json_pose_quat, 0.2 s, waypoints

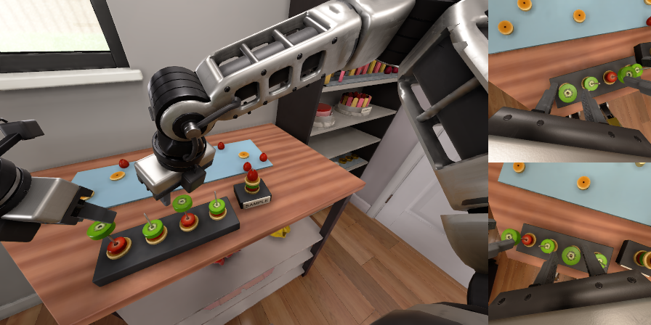R 389 13 143, 36 22 -91, 53 -85 0, 46. L 379 157 144, 39 -17 -91, -41 -91 0, 46. Base. Camera 122 -31 388, 75 -28 -59, -35 -94 0
{"right": {"position": [0.389, 0.013, 0.143], "rotation": [0.057, -0.939, -0.269, -0.207], "gripper": 0.046}, "left": {"position": [0.379, 0.157, 0.144], "rotation": [0.045, 0.955, -0.204, 0.213], "gripper": 0.046}, "base": [0.000, 0.000, 0.000]}

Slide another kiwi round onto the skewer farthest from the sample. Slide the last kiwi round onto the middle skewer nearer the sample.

{"right": {"position": [0.390, 0.013, 0.143], "gripper": 0.013}, "left": {"position": [0.379, 0.157, 0.143], "rotation": [0.045, 0.955, -0.203, 0.212], "gripper": 0.013}}
